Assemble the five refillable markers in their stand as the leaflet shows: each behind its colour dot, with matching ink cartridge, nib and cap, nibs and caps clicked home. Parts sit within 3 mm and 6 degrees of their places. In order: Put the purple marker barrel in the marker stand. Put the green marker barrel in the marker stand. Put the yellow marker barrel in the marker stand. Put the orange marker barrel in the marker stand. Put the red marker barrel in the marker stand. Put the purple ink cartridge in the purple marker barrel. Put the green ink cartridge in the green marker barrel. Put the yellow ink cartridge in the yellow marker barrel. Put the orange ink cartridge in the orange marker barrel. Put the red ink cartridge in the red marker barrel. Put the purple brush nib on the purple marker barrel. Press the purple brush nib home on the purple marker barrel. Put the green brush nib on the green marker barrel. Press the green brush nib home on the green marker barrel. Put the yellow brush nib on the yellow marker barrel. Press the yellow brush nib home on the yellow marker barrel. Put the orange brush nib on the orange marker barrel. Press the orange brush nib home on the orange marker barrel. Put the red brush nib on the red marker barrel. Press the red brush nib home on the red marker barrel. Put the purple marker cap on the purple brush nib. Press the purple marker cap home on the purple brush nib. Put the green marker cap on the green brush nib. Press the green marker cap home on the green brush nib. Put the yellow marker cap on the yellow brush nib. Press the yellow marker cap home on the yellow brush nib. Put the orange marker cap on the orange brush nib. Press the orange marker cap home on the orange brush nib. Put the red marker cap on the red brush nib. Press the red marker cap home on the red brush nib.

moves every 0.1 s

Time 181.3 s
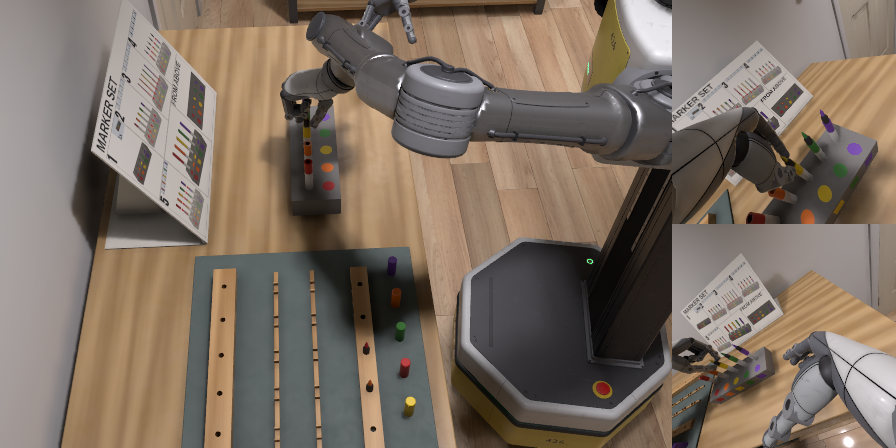C552 R524754568491543410411538527104t509490633i525612635m506613635r489613631e618717661 L484754510498600502595503469004t516464634i517435635m507453573r489455565e533668424

Li500499500m499500505r500501505
L501499498i499499500m499500505r500501505
Lt500499500m500499505
Lt501496500i500503500r500500502
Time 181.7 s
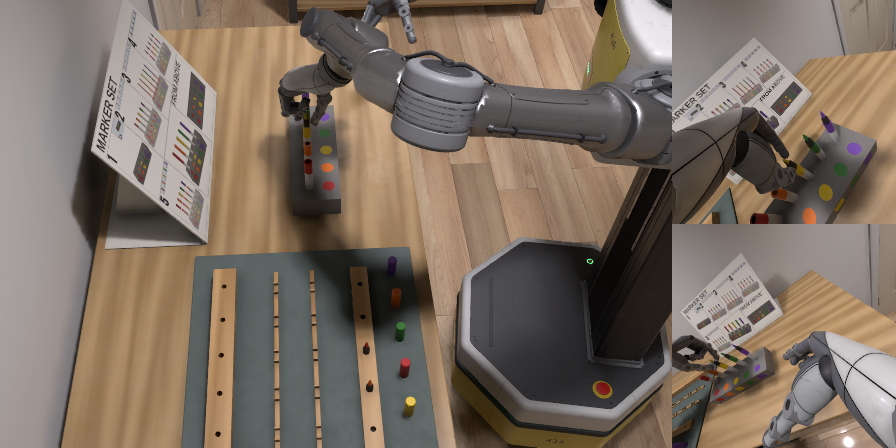C552 R524754568491543410411538527104t509490633i525612635m506613635r489613631e618717661 L484753510500600500595500469006t516466634i517433635m507453579r489457571e533667425

hold
Lt500496500
Lt500497500i500503500
Li500503501
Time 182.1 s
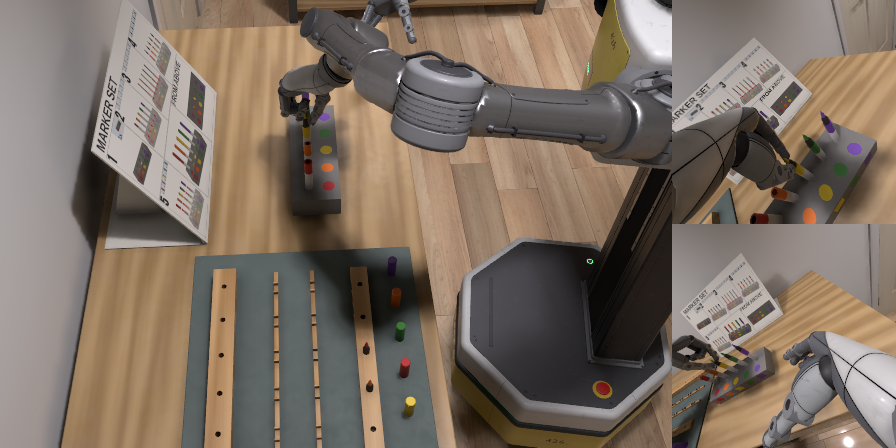C552 R524754568491542410411538527104t509490633i525612635m506613635r489613631e618717661 L484753510500600500595500469000t517461634i517437635m507453581r489456571e532667425

Lt500500501i500502500
Lt500495498i501504498m500500499r500500499
Lt501489496i502509496m500500496r500500497
Lt501485494i502512495
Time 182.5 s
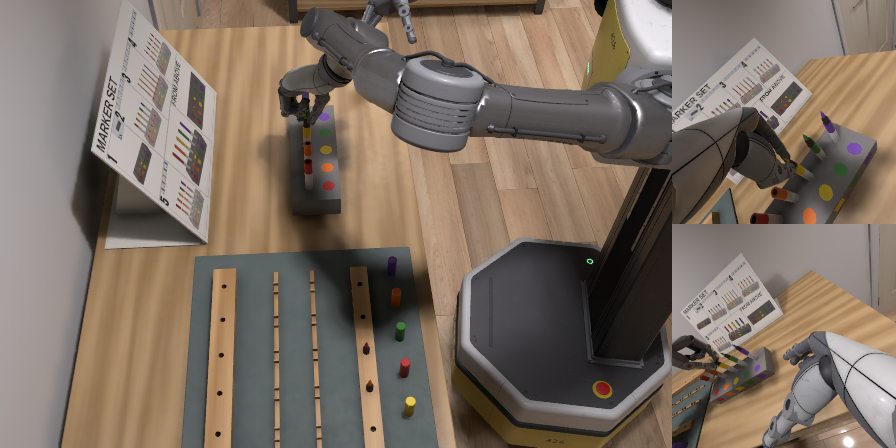C552 R524754568491543410411538527104t509490633i525612635m506613635r489613631e618717661 L484753510500600500595500469000t517459634i518439635m507453579r489456570e532667425

L501500499t501487495m500500496r500500497
L501502499t501488496i502512496m500500497r500500497
L501504499t501489496m500500497r500500497
L501506499t501489496m500500497r500500497
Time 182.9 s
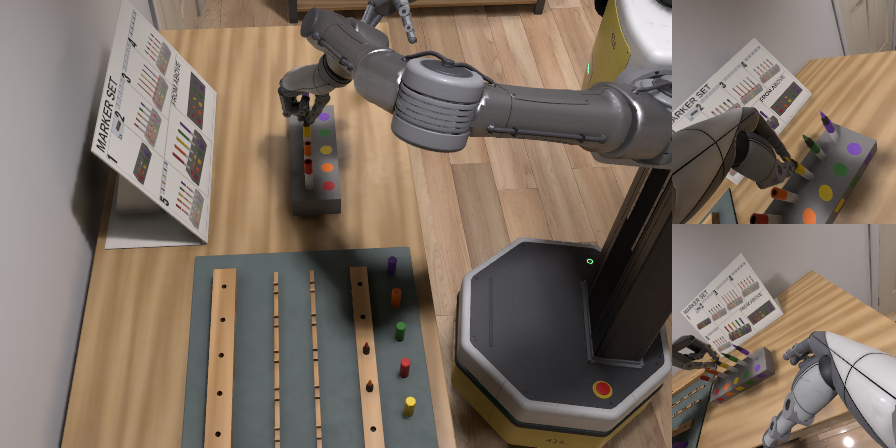C552 R524754568491542410411538527104t509490633i525612635m506613635r489613631e618717661 L484753510499600501595501469000t517458633i518440634m507453574r489456566e532667425

L501508498t501488496m500500497r500499497
L501510498t501488496m500500497r500499497
L501512498t501488496m500500497r500499497
Lt501488496m500500497
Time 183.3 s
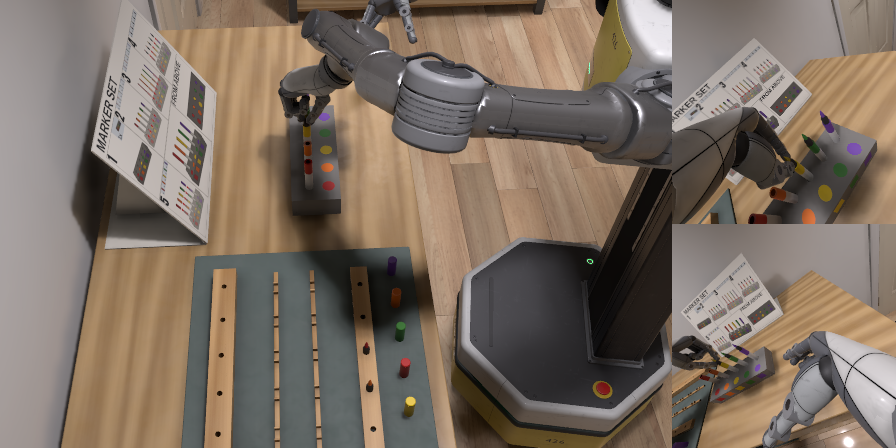C552 R524754568491542410411538527104t509490633i525612635m506613635r489613631e618717661 L484754510499600501595501469000t517458633i518440635m507452571r489455562e532668425

L501510498t501488496m500499497r500499498
L501506498t501488496
L501501498t501488496r500499499
L501498498t501488496
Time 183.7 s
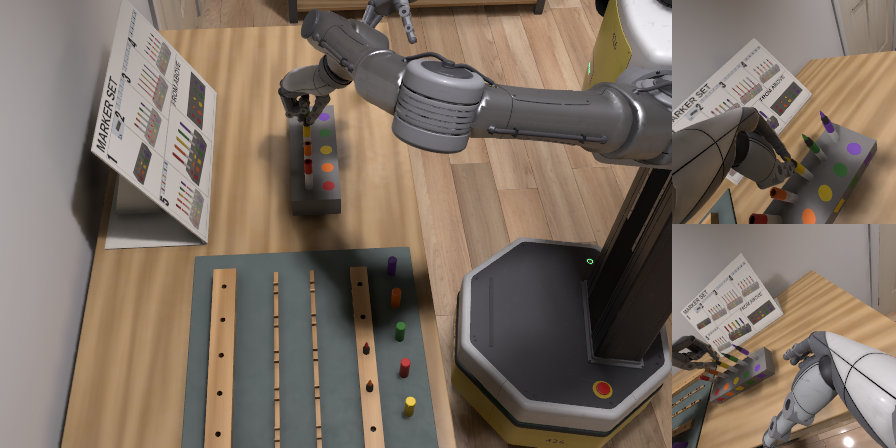C552 R524754568491542410411538527104t509490633i525612635m506613635r489613631e618717661 L484754510499600501595501469000t517458633i518440635m507451568r489454560e532668425

L501495498t501488496
Lt501488496
L502497499t500491497i501509497
Lt500492497i501507497
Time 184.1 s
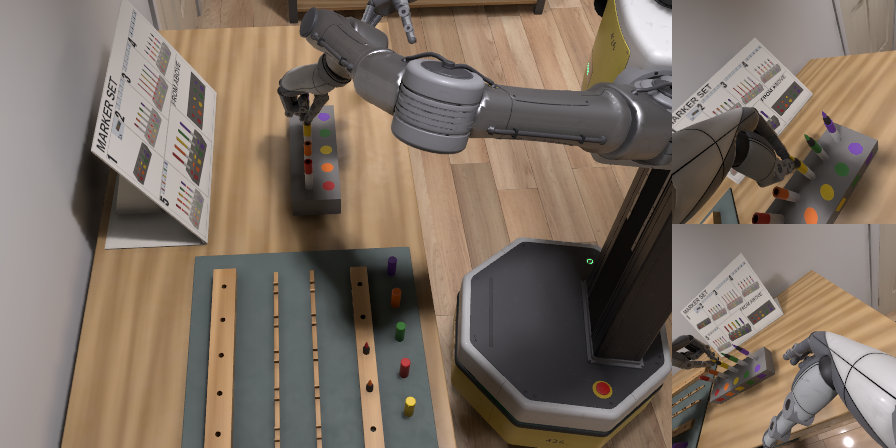C552 R523754568491543410411538527104t509490633i525612635m506613635r489613631e618717661 L484753509500600500595500469000t518454632i519444633m507451568r489454560e533667424

Lt500491497i501508497
Lt499507502i499495502m499502513r500503511
Lt499502501i499498501m499502512
L501500500t500499500i500501500m500499504r500501505
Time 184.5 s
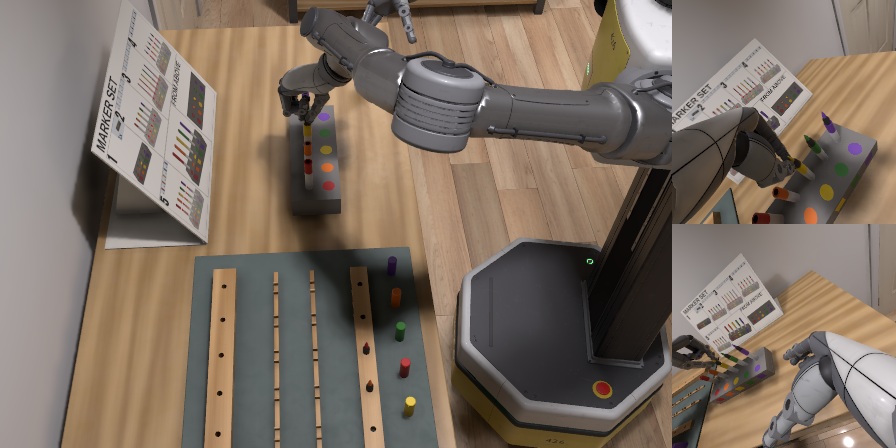C552 R524754568491543410411538527104t509490633i525612635m506613635r489613631e618717661 L484753510500600500595500469000t517458634i518441635m507454578r489457569e533667424

Lm501501496r500499494
L501501499t500497499i500502499m501500494r500497492
Lt500499499i500501499r500499494
Li500500499m500500496r500499497
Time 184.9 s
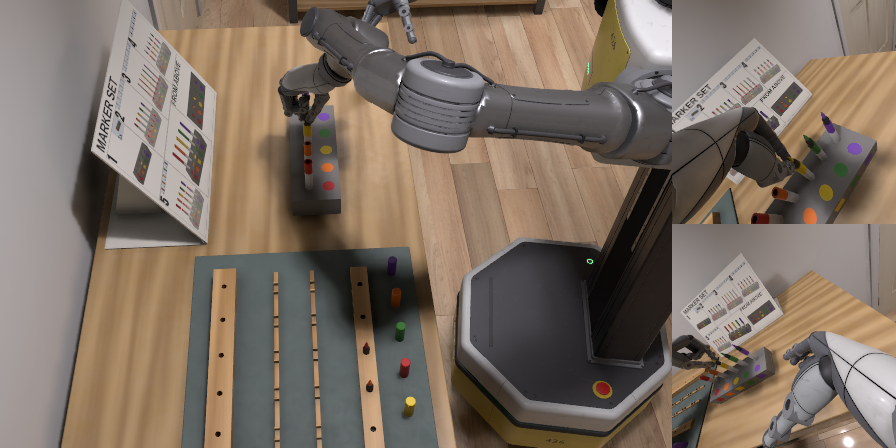C552 R524754568491543410411538527104t509490633i525612635m506613635r489613631e618717661 L484753510500600500595500469000t517457633i518442634m508453573r489454562e533667425

Lt500500499i500500499m500500498
Lt500502500i500497500m500500498
Lt499507500i499493500m500499501r500501503
Lt498510501i498490501m499500502r500501506
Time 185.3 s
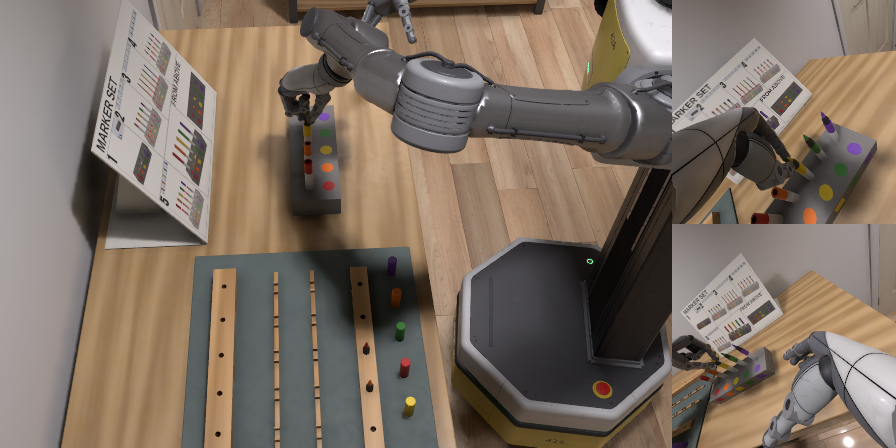C552 R524754568491542410411538527104t509490633i525612635m506613635r489613631e618717661 L484753510500600500595500469000t517460633i518439634m508453570r489455561e532667425

Li499493501m499500507r500502507
L501497499t499504501r500501506
L501490499m500500505r500501504
L501482497i500500501r500500503e504491498
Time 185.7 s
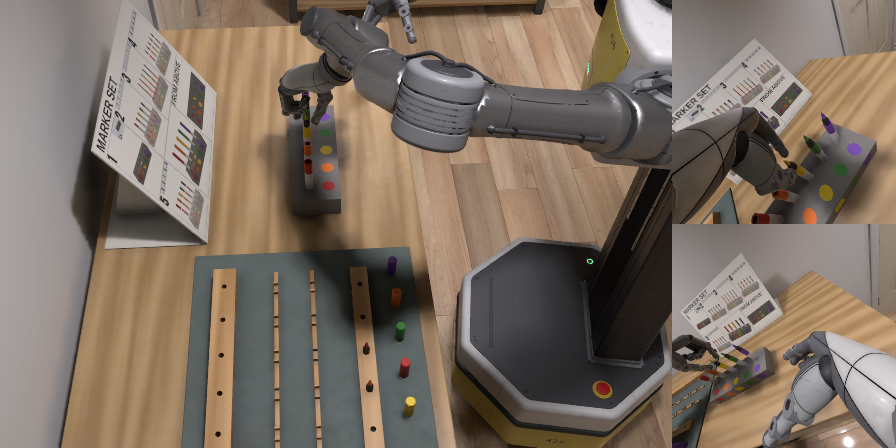C552 R523754568491542410411538527104t509490633i525612635m506613635r489613631e618717661 L484752510500600500595500469009t516468634i517431635m507453577r489456570e533667424

L503476491m500500502e508486492
L505474483500499500500m500500502e510487485
L507482468500497500500e513492473
L509492455500495500500e516497465
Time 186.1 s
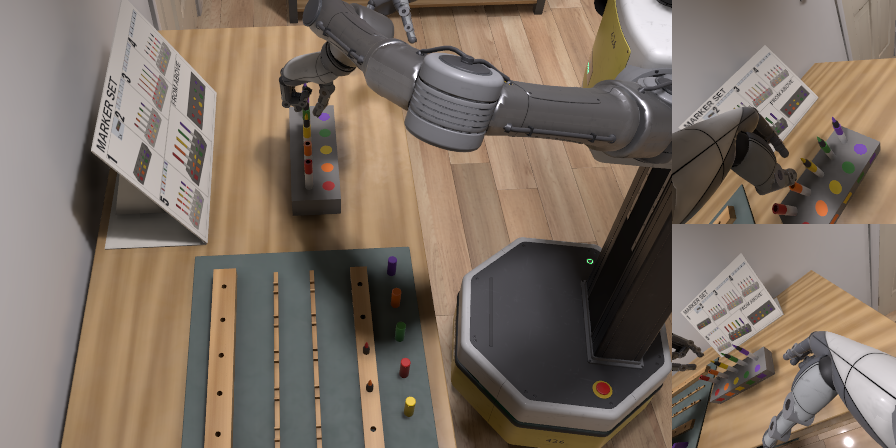C552 R524754568491542410411538527104t509490633i525612635m506613635r489613631e618717661 L486743503499600500596501471009t516468634i517431636m507453580r489456571e538661418

L511499446500494499500e520499459
L512499444500494499500e524499458
L513500444500494499500
L513502444499494499500
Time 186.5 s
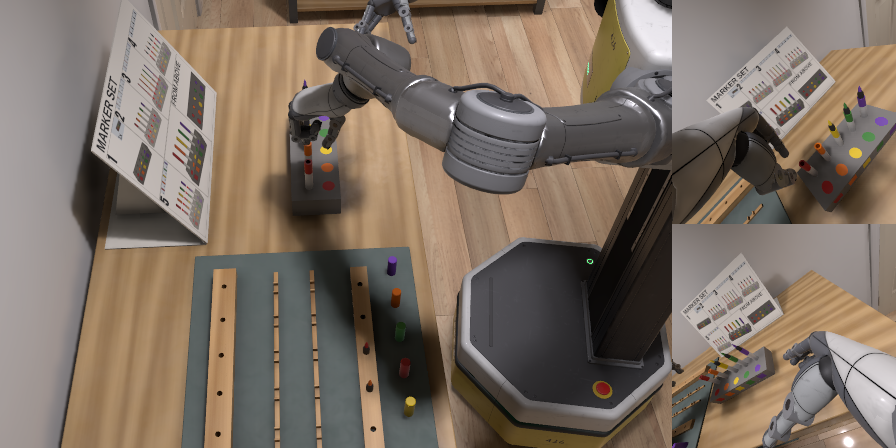C552 R524754568491542410411538527104t509490633i525612635m506613635r489613631e618717661 L491743481499600501598501479009t516468634i517431636m507453580r489456571e548660400

L512504443499494500500
L512507443500494500500
L513509444500494499500e533507463
L512510444499495499500e533507468
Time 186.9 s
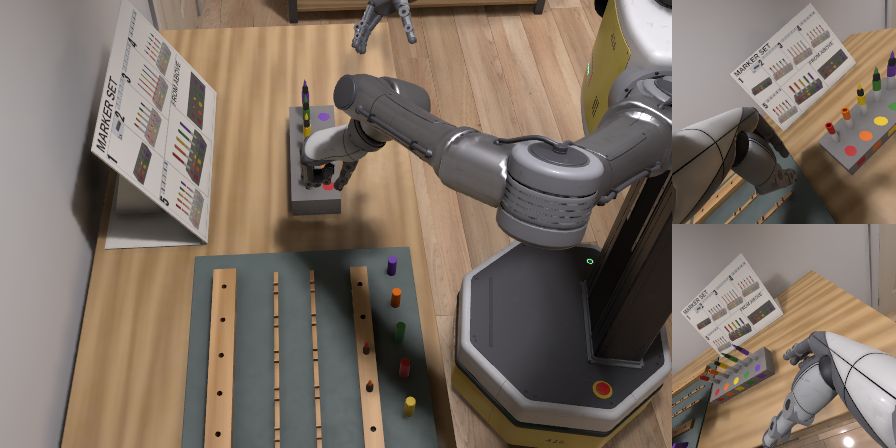C552 R524754568491543410411538527104t509490633i525612635m506613635r489613631e618717661 L496745458499600501599501487009t516468634i517431636m507453580r489456571e562663383

L512511445499495500500
L512513446500494500500
L512514446500494499500
L512513446499494499500
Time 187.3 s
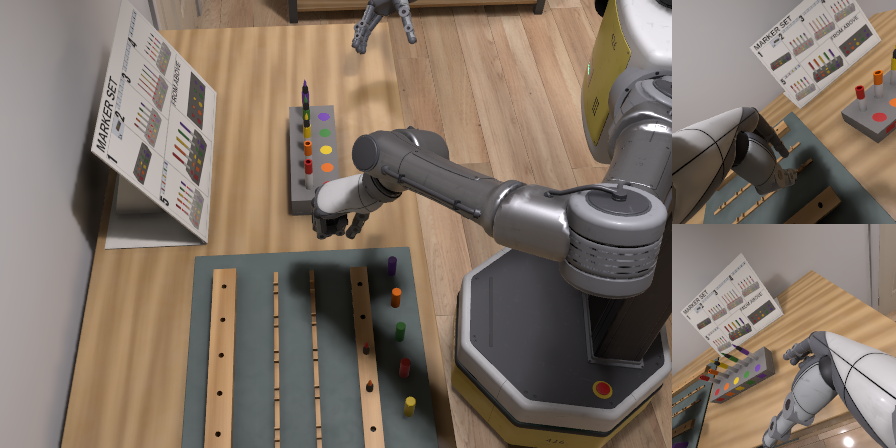C552 R524754568491543410411538527104t509490633i525612635m506613635r489613631e618717661 L501751436500600501600500495009t516468634i517431636m507453580r489456571e578668370

L512513445499494500500
L512513446500494500500
L512514446500494500500
L512514446500494500500
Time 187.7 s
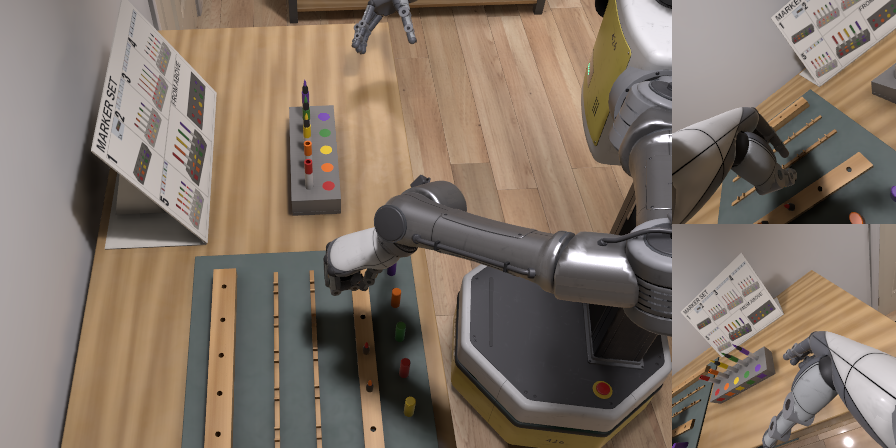C552 R524754568491543410411538527104t509490633i525612635m506613635r489613631e618717661 L506757413500600501600500503009t516468634i517431636m507453580r489456571e594673362

L512513446499494500500
L512514446499494500500
L511517449500494500500
L511520455500495500500
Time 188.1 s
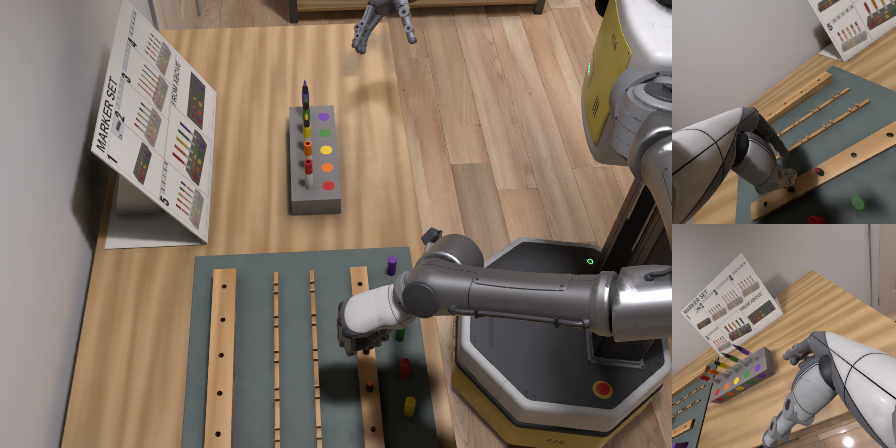C552 R524754568491543410411538527104t509490633i525612635m506613635r489613631e618717661 L511763391500600500599500512009t516468634i517431636m507453580r489456571e607676359

L508521469500497500500
L504519484500498500500
L502512494
hold
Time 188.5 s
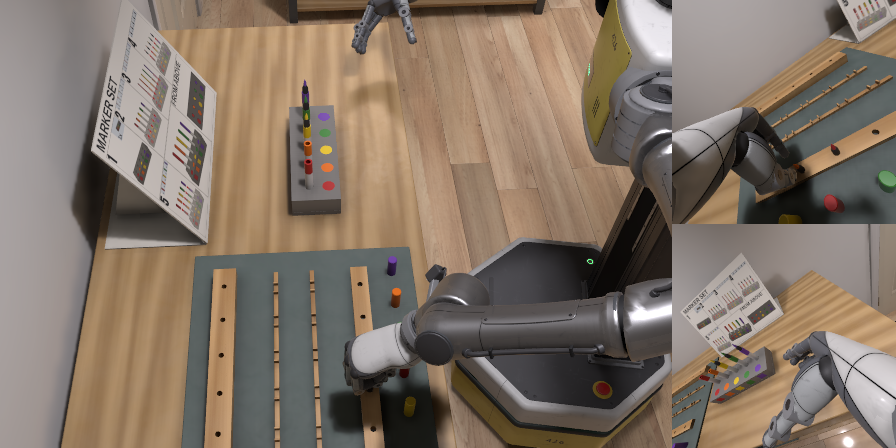C552 R523754568491543410411538527104t509490633i525612635m506613635r489613631e618717661 L513771382500600501599499515009t516468634i517431636m507453580r489456571e608676359

hold
hold
hold
hold
L500499502
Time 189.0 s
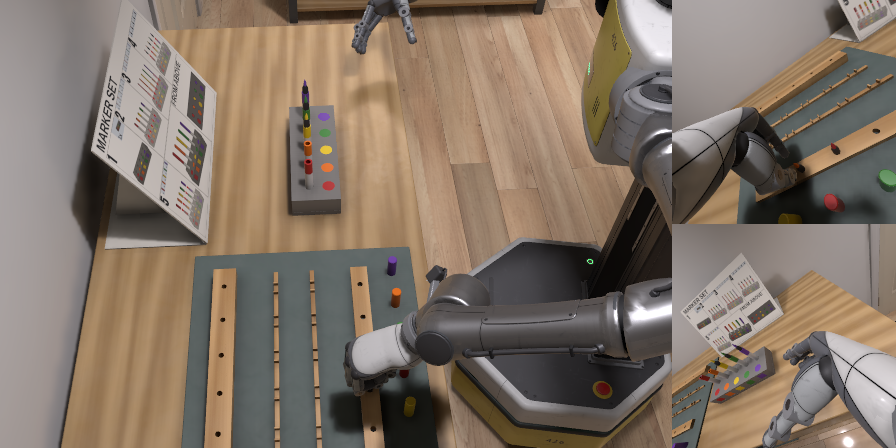C552 R523754568491543410411538527104t509490633i525612635m506613635r489613631e618717661 L513771382500600501599500515009t516468634i517431636m507453580r489456571e608676359

hold
hold
hold
L501499501
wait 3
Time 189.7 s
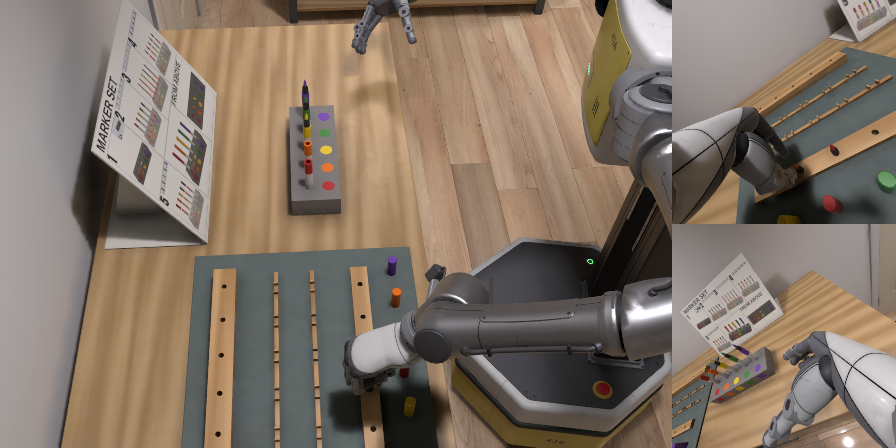C552 R523754568491543410411538527104t509490633i525612635m506613635r489613631e618717661 L513771383500600501599500515009t516468634i517431636m507453580r489456571e608676359

L501506502499500501500
L500514503
L500518503
L500518501t500499500i500503500
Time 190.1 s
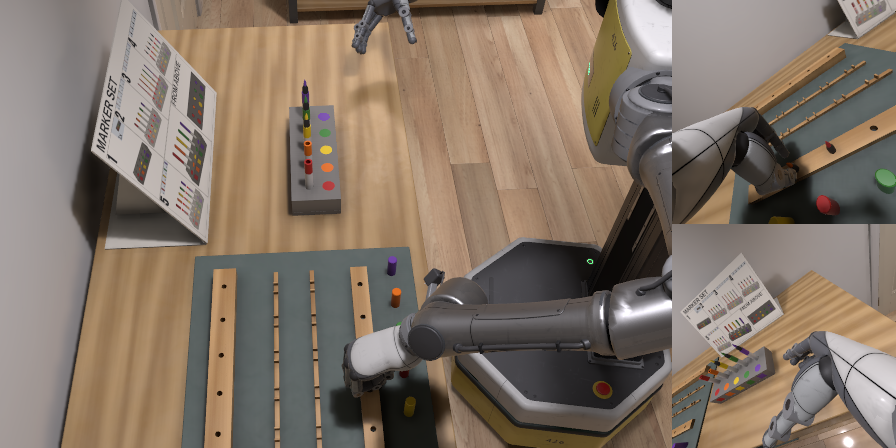C552 R523754568491543410411538527104t509490633i525612635m506613635r489613631e618717661 L513776384500600500599500515009t516468634i517431636m507453580r489456571e604677359

L501512500t501495500i500506500
L502506500i501506500
Lt501496500
Lt500499500i500503499
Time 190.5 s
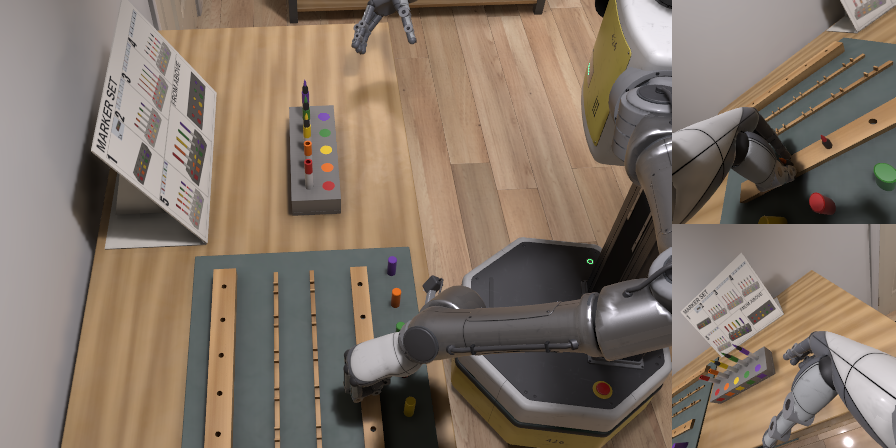C552 R524754568491543410411538527104t509490633i525612635m506613635r489613631e618717661 L513779384500600500599500515002t516464634i518437636m507453580r489456571e602677359

Lt500496499i500507498m500500498r500500499
Li500506498m500500497r500500497
Lm500500496
L501499500t500495499i500504499m500500497r500500497
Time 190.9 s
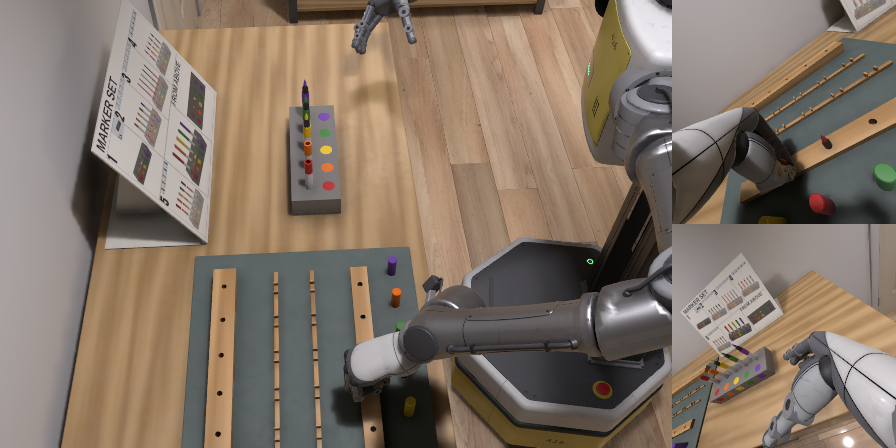C552 R523754568491543410411538527104t509490633i525612635m506613635r489613631e618717661 L513779384500600500599500515001t516464634i517439635m507453577r489456569e602677359

Lm500500497r500499497
hold
L501498500
L501491500
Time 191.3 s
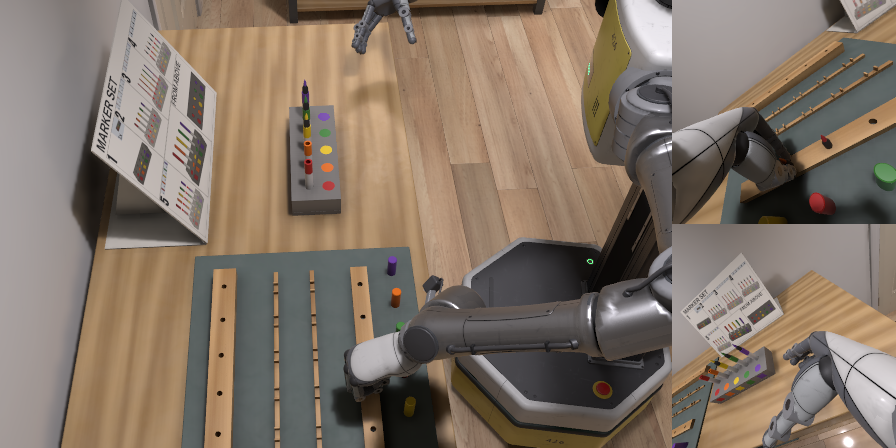C552 R523754568491543410411538527104t509490633i525612635m506613635r489613631e618717661 L513779384500600500599500515001t516463634i517439636m507453574r489455566e602677359

L501483502i501505499m500500499r500500499
L500474508500501500500t500495498
L498469515500502500500t500495498
L494471530500503500500t500496499i501504499
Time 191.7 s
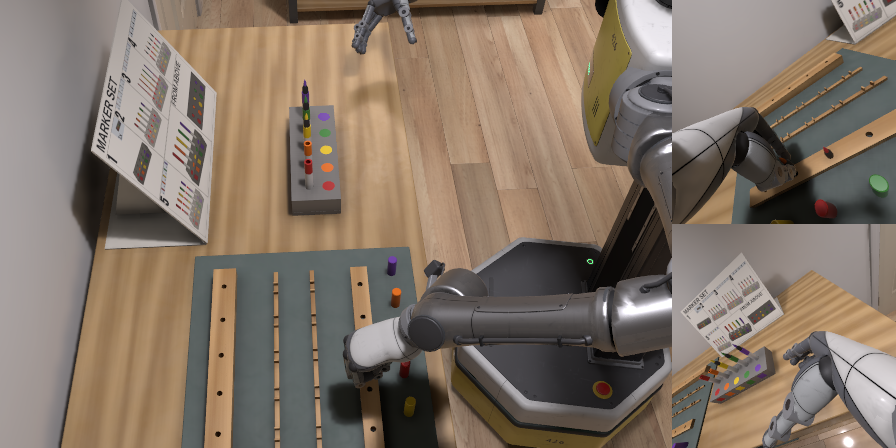C552 R524754568491543410411538527104t509490633i525612635m506613635r489613631e618717661 L512770386499600500599501514001t516463634i517439636m507453573r489455565e606676359

L491475543500505500500t500495499i501505498
L489481551500506500500t500495499m500500499
L488484554500506500500t500493498i500506498r500500499
L489486554500506500500t500493498
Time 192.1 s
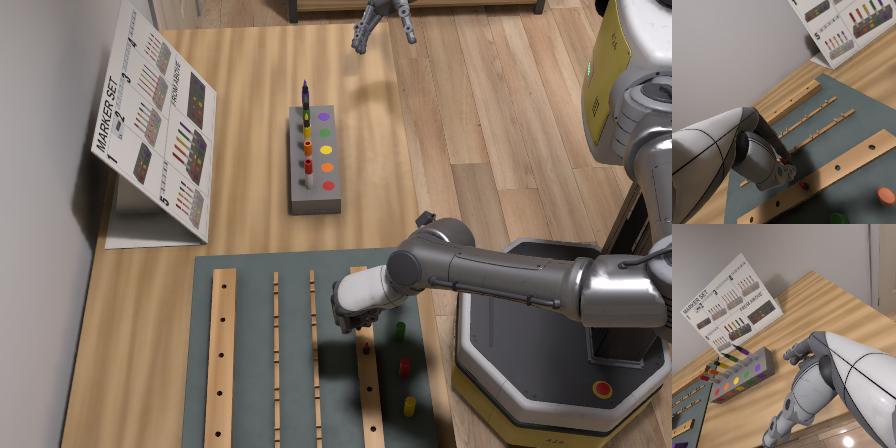C552 R523754568491543410411538527104t509490633i525612635m506613635r489613631e618717661 L507762406499600499600501506001t516463634i518439636m507453573r489455565e597675361

L490486553500507500500t500493498m500499499e462494514
L490486553500507500500t500494498e461492517
L489486553500507500500
L489486554500506500500
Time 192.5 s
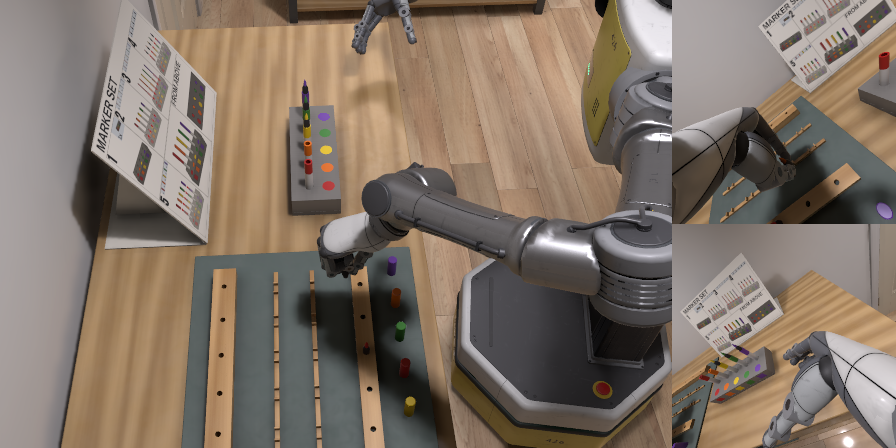C552 R524754568491543410411538527104t509490633i525612635m506613635r489613631e618717661 L502757428499600499600501497001t516463634i517439636m507452572r489455564e582672367

L489486553501506500500
L490486553501506500500
L490486553500507501500e461491530
L489487553500507501500t500494499i501507498e461492534
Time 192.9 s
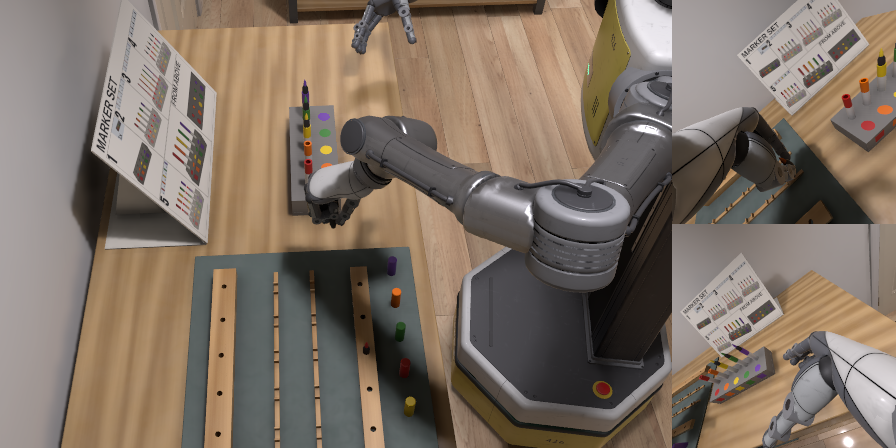C552 R523754568491543410411538527104t509490633i525612635m506613635r489613631e618717661 L497751450499600499599501488001t516463634i517439636m507452572r489455564e566669377

L489489553500506501500e463493535
L489492554501506500500e464496537
L489493554501506500500t500494498i501506498
L489495554501507501500t500495499i501505499
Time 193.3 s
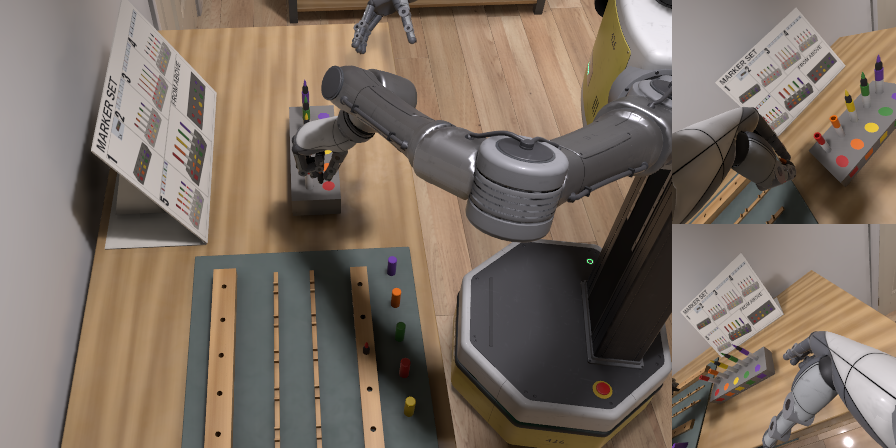C552 R523754568491543410411538527104t509490633i525612635m506613635r489613631e618717661 L491748472500600500598500479001t516463634i517439636m507452572r489455564e551667392

L489497553500507501500t500496499i501504499m500501501r500500501
L490500551500506501500t500496499m500501502
L491502547501505501500t499497499i500503499m500501503r500500502
L494508533501504501500t499497499r500500502
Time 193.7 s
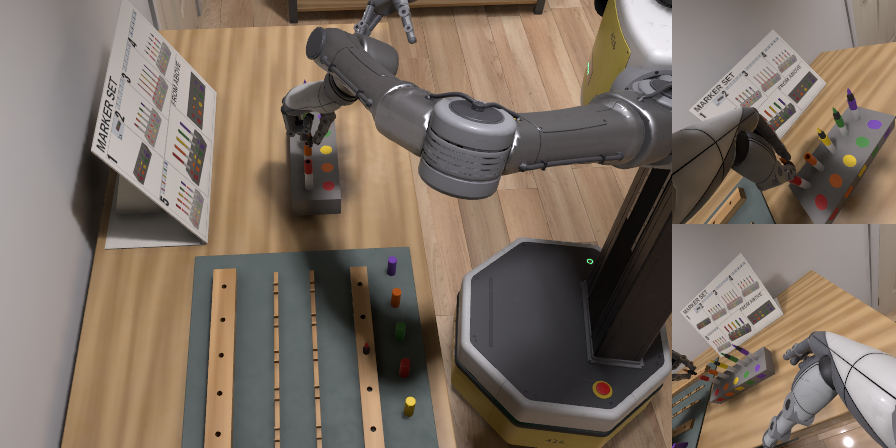C552 R523754568491543410411538527104t509490633i525612635m506613635r489613631e618717661 L486748493499600499596501471001t516463634i517439636m507453574r489455565e539668408

L496511518t499498499m500500502r500501502e489506519
L499508506t500498499m500500502r500501502
Lt500498499i501502499
Lt500494499i501504499
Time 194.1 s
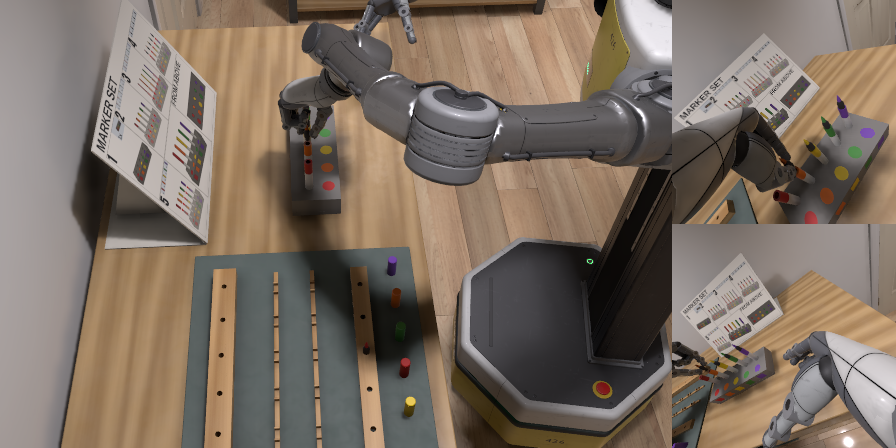C552 R524754568491543410411538527104t509490633i525612635m506613635r489613631e618717661 L485751499499600500595501469002t516464634i517439636m507453576r489456568e536669413

Lt500493498i501506498m500500499r500499499
Lt500493498m500500497r500499498
Lt500494499r500499497
L501500497t500494499m500500497
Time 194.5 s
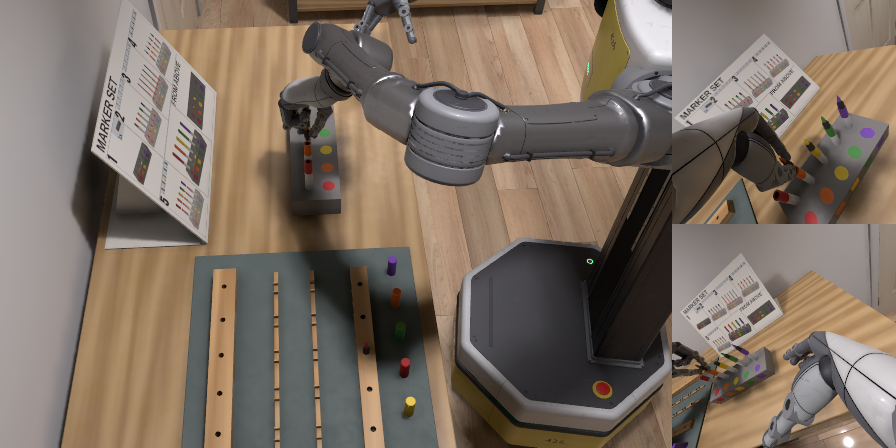C552 R524754568491543410411538527104t509490633i525612635m506613635r489613631e618717661 L485751499499600500595501469001t516463634i518439636m507453574r489455566e536669413

Lt500494498m500499498r500500498
L501500497t500494498
Lt500495499i501505499
Lt500494499
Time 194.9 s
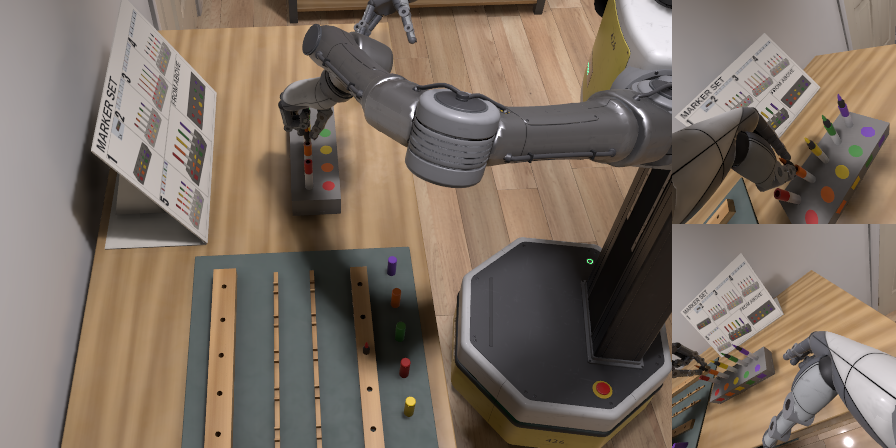C552 R524754568491543410411538527104t509490633i525612635m506613635r489613631e618717661 L485751498498600500595501469001t516463634i518439636m507452572r489455564e536669412

Lt500493498i501506498
Lt499495499i500505498r500500501
Lt499497499i500504499m500500501
Lt499497499i500503499m500501502r500500502
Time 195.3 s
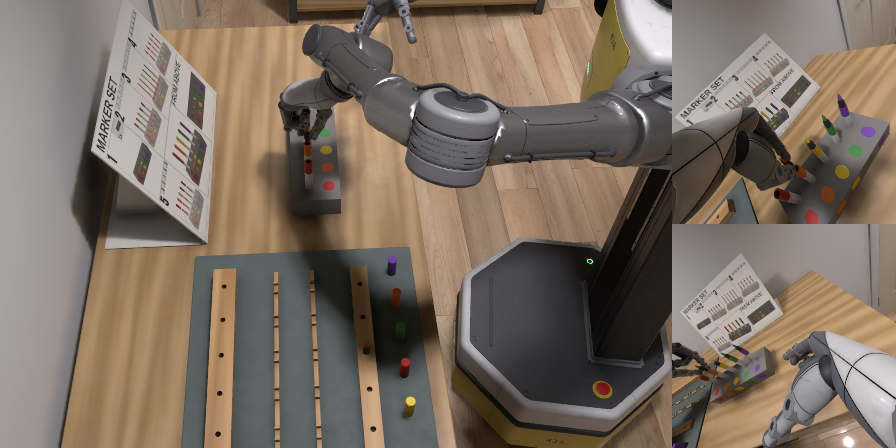C552 R524754568491543410411538527104t509490633i525612635m506613635r489613631e618717661 L485751498498600500595501469001t516463635i517439636m507452572r489455565e536669412

Lt500497499m500501503r500500502
Lt500498499r500501502
Lt500498499m499500502r500501502
Lt500495499i501505499
